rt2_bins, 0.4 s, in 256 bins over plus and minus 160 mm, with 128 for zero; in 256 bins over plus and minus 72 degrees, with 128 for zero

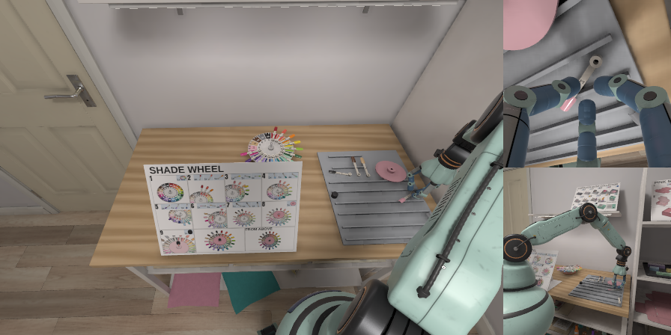R 276 -505 49, 0 13 -99, -97 -22 -3, 16, tips 0 -16 147, 14 8 147, -14 8 147. Base. Camera 41 185 741, 59 -20 -78, -33 -95 0

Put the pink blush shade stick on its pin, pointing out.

0 128 128 125 127 132 128 225 128 128 128 128 128 128 128 128 128 128 128 128
